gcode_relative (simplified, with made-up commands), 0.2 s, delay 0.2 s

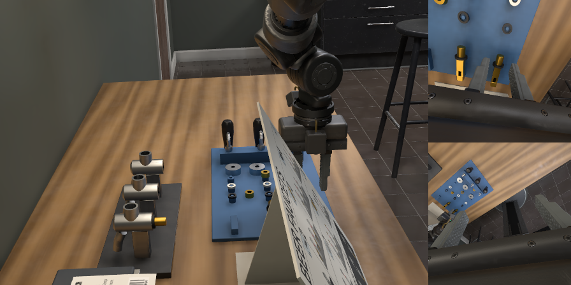R 456 20 511, 0 0 -100, 0 -100 0, 110. L 259 388 67, 1 0 -100, -93 -37 -1, 33. Camera 67 1291 552, 35 -85 -40, -93 -36 -5

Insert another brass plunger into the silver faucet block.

T2 G91 G1 X0.3 Y0.2 Z-5.3
